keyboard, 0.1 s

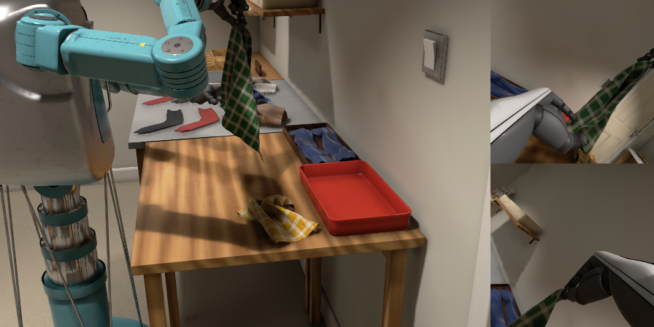R -15 171 1382, 47 79 40, 61 -62 50, 0, tips 16 39 125, 16 52 126, 6 45 63. L -73 385 1450, 20 8 -98, -98 0 -20, 18, tips 15 -24 125, 15 -70 126, 6 -44 74. Base. Camera 603, -1 37 93, 100 3 0

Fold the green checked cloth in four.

L> d1 s4
